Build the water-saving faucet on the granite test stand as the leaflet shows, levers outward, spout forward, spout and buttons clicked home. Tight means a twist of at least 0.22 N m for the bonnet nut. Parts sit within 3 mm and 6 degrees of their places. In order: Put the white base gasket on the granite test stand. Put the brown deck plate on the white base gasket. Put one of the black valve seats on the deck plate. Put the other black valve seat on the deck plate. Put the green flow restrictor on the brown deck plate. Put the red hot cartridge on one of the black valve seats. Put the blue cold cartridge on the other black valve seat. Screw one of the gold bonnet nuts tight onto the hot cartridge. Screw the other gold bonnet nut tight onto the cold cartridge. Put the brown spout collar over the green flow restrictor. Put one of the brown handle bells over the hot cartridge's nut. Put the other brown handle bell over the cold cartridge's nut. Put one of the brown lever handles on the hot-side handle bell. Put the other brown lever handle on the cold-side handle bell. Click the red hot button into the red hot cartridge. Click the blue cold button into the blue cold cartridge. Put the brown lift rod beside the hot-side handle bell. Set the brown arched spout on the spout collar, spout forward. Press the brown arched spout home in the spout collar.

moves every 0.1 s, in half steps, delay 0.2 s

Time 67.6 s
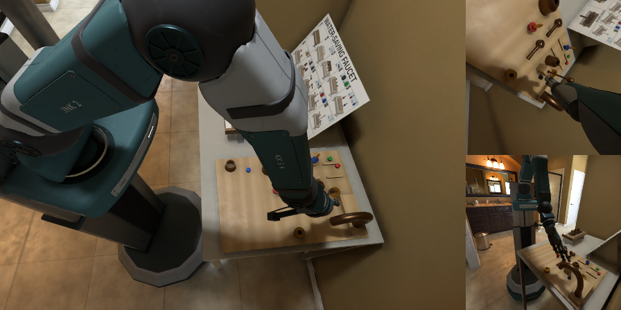C561 R568658274545557432545551573028t555604574i526639602m504654602e497534295

R498532504
Ri500499500
Ri501503496
R499500502
hold
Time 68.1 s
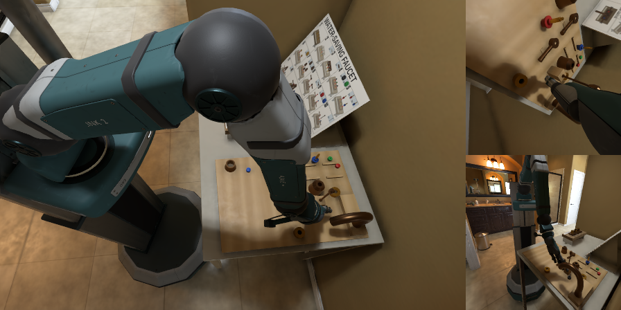C561 R568668274545557431545551573028t555604574i526640601m504654602e500540295

hold
Ri497489510
Ri496488511
Ri497485512
Ri499484510
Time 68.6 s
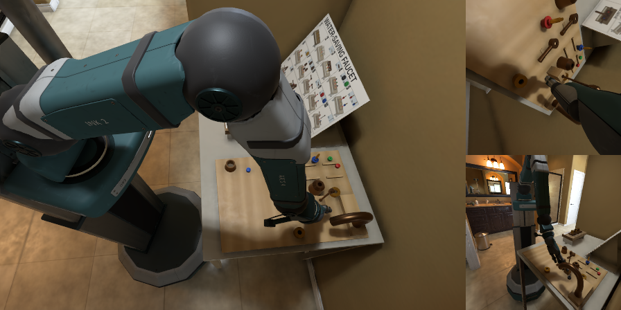C561 R568669274545557432545551573027t555604574i526638603m504654602e500540295

Ri501483509
Ri500483508
Ri500482506
Ri499481505
Ri499481503
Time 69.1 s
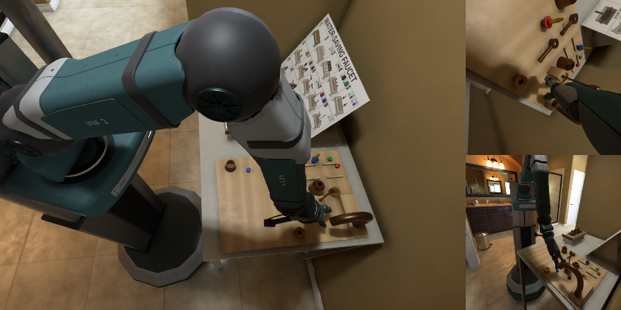C561 R568669274545557432545551573012t555604574i523607624m504654602e500540295

Ri499486502
Ri499492500
Ri500493500
R500504500
R503520503500498500500i500494499
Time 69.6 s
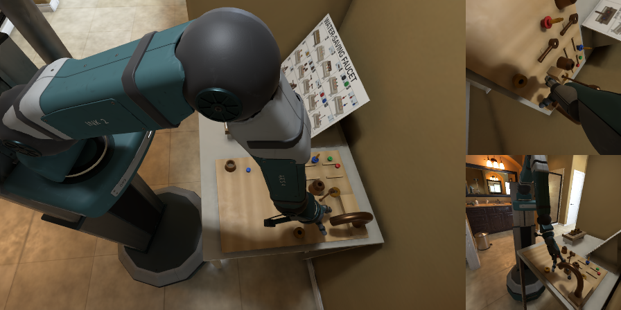C561 R568669274545557432545551573000t556604574i522582629m504654602e500540295

R508536508
R514538512500498500500i499496499
R517532516500496500500i500495498
R512524512i500495498
R506518507i500495498
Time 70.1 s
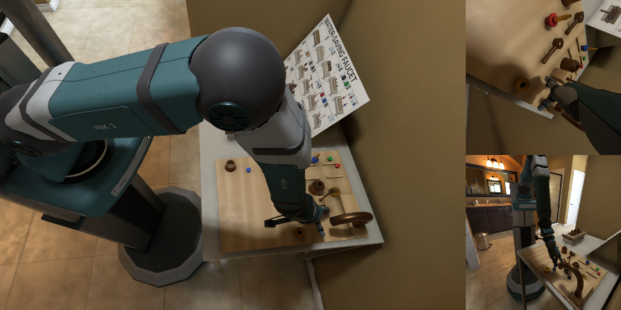C561 R569674276546557432545551573000t555604574i521574628m504654602e503545295

hold
hold
R498502499
hold
hold
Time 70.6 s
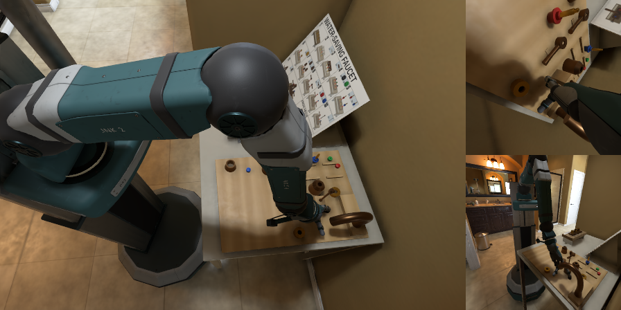C561 R571678278547557433544551574000t555604574i521568625m503653602e504549296

R493500491
R486500486499502502500
R481500483
R479500483498502499500
R475500483498502499500
R471502486500504500500
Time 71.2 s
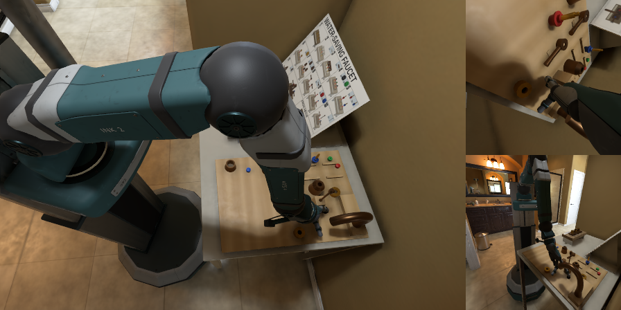C561 R568678276546557432545551573000t555604574i521567625m503654601e504548295

R470502488
R470500490
R467500491499502502500
R467500491
R467500491
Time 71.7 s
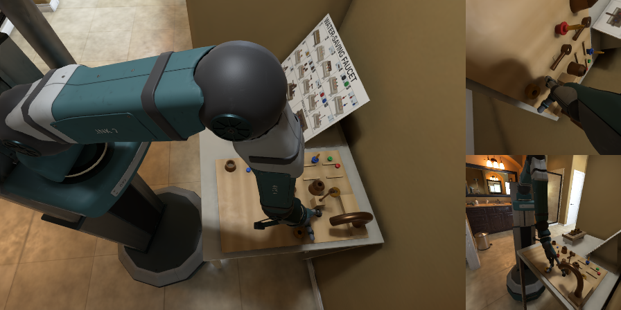C561 R562678274544557431547551572000t555604574i521567625m503654601e503546294

R467502491498502499500
R468502493
R470500494499502502500
R472500495
R476500494
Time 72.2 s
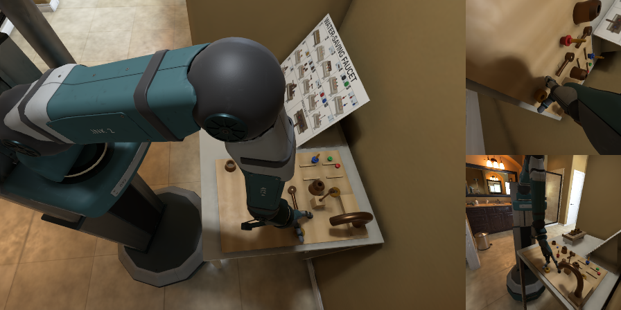C561 R553678273543557430548551571000t555604574i521567625m503654601e502545292

R485500494
hold
R498502495500500500500
R499502497
hold
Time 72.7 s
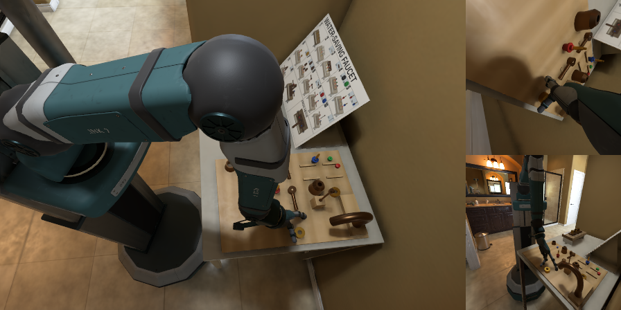C561 R549678273542557430548551571000t555604574i521567625m503654601e501543291

R500496496
R500478496
R500456496
R499450497
R499458497
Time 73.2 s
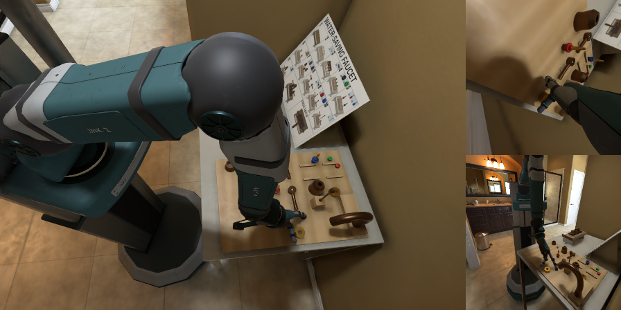C561 R549675273542557430548551571000t555604574i521567625m504654602e500540292

R499478497
R502492496
hold
hold
hold
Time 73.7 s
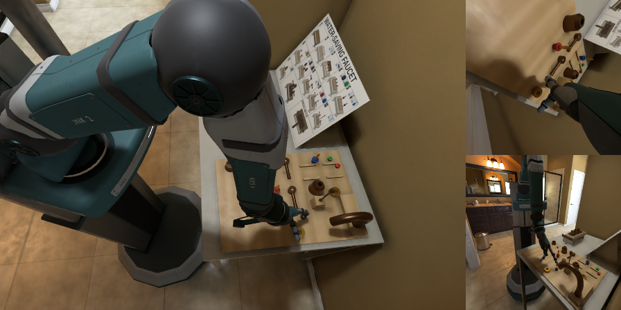C561 R549668272542557430548551571000t555604574i521567625m504654602e497535292

hold
Rt503498502i500502501m500498502
Rt519481511i499511502m499481515
Rt522453530i497525502m499428522
Rt500425543i495529499m501399489
Rt457410540i495526496m503416459
Rt443428522m502461456
